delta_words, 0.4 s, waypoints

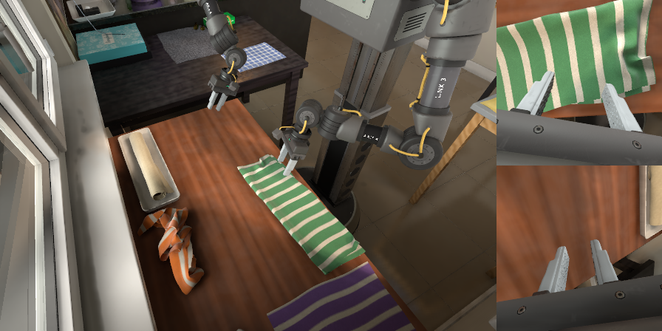R -144 695 916, -46 85 -27, -75 -53 -40, 30. L 117 728 627, -30 94 -18, -17 13 98, 64. Camera 1606, -1 76 65, 100 1 0

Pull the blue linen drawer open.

R right 0 L right 71 up 3 near 57 tipnear 5 cw 16 tipright 1 close 3
